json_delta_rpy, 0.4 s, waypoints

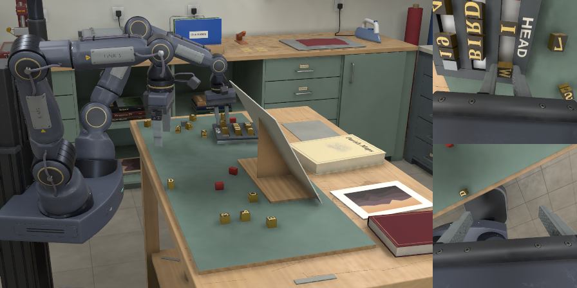R 381 -246 1095, 0 0 -100, -1 -100 0, 110. L 488 411 916, 8 2 -100, -98 -20 -9, 23. Base. Camera 636 -1588 1587, -8 93 -36, 100 9 0

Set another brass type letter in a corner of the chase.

{"right": {"position": {"x": -0.3, "y": -0.2, "z": 0.1}, "rotation": {"roll": 0.1, "pitch": -0.1, "yaw": 0.4}}, "left": {"position": {"x": 1.4, "y": 4.6, "z": -6.7}, "rotation": {"roll": -1.4, "pitch": 4.4, "yaw": -0.5}, "grip": 0.00}, "base": {"forward": -0.4, "left": 0.6, "turn_left": 0.0}}
